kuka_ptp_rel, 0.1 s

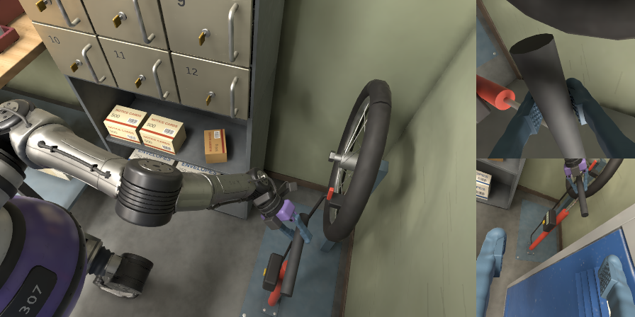R joints 25 17 -13 135 63 -93 149, 397 -73 894, 31 79 -53, 94 -19 28, 100. L joints 97 -12 138 83 140 55 -23, 656 357 690, 75 -19 -63, 64 0 77, 22. Torso joints 79. Camera 590 16 1492, -18 54 -82, 95 32 0

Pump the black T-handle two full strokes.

L: PTP_REL {A1 -0.13, A2 0.04, A3 0.01, A4 -0.23, A5 0.00, A6 -0.12, A7 0.06}
L: GRIP(0.0)
